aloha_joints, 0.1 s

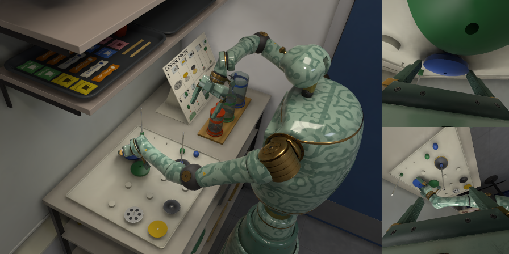R joints 101 32 -84 118 113 -80 39, 409 -3 306, 17 46 -87, -95 32 -1, 110. L joints 55 12 -44 45 71 -53 -14, 680 119 27, 51 -42 -75, 64 77 1, 110. Torso joints 392. Base. Camera 5 1010 1165, 30 -68 -66, -89 -46 6
[0.957, 0.201, -0.763, 0.783, 1.236, -0.923, -0.250, 1.00, 1.758, 0.561, -1.466, 2.059, 1.970, -1.394, 0.685, 1.00, 0.392, 0.000, 0.000, 0.000]

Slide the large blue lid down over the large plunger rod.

[0.956, 0.202, -0.763, 0.783, 1.236, -0.923, -0.251, 0.84, 1.758, 0.562, -1.466, 2.059, 1.971, -1.394, 0.684, 1.00, 0.392, 0.000, 0.000, 0.000]
